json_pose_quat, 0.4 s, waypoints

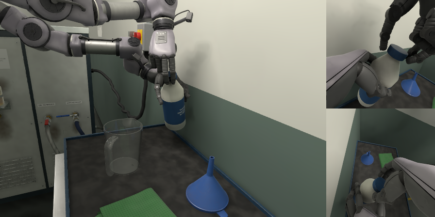R 679 -134 1255, 27 22 -94, -47 -82 -33, 48, tips 15 16 124, 23 79 125, 5 78 126, -11 40 66, -27 38 59. L 702 -117 1171, -3 -71 -71, -95 24 -20, 74, tips 15 -4 125, 25 -96 127, 5 -89 125, -15 -93 122, -37 -92 108. Camera 373 -718 1371, 41 85 -33, 91 -42 4
{"right": {"position": [0.679, -0.134, 1.255], "rotation": [0.144, -0.949, 0.262, -0.101], "gripper": 0.048, "thumb": [0.015, 0.016, 0.124], "index": [0.023, 0.079, 0.125], "middle": [0.005, 0.078, 0.126], "ring": [-0.011, 0.040, 0.066], "little": [-0.027, 0.038, 0.059]}, "left": {"position": [0.702, -0.117, 1.171], "rotation": [0.235, 0.537, -0.752, 0.301], "gripper": 0.074, "thumb": [0.015, -0.004, 0.125], "index": [0.025, -0.096, 0.127], "middle": [0.005, -0.089, 0.125], "ring": [-0.015, -0.093, 0.122], "little": [-0.037, -0.092, 0.108]}}

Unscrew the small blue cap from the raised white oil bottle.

{"right": {"position": [0.680, -0.135, 1.256], "gripper": 0.033, "thumb": [0.015, 0.023, 0.124], "index": [0.023, 0.071, 0.125], "middle": [0.005, 0.070, 0.125], "ring": [-0.011, 0.041, 0.066], "little": [-0.027, 0.037, 0.059]}, "left": {"position": [0.703, -0.116, 1.173], "rotation": [0.234, 0.537, -0.753, 0.301], "gripper": 0.059, "thumb": [0.022, -0.055, 0.113], "index": [0.025, -0.080, 0.129], "middle": [0.004, -0.077, 0.124], "little": [-0.038, -0.092, 0.108]}}
